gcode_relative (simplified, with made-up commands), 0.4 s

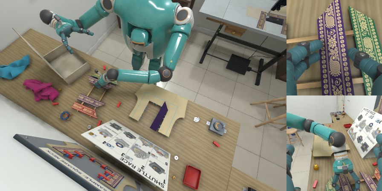R 399 -222 352, 24 96 -16, 97 -24 1, 126, tips 0 -75 146, 12 74 147, -12 74 147. L 461 -175 56, 0 -63 -77, -98 15 -13, 41, tips 0 30 145, 12 -26 146, -12 -30 147. Base. Camera 775 287 858, -38 -15 -91, -38 93 0

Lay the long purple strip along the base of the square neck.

T2 G91 G1 X1.9 Y6.6 Z7.0 A0.0 B0.0 C1.0 S26.1
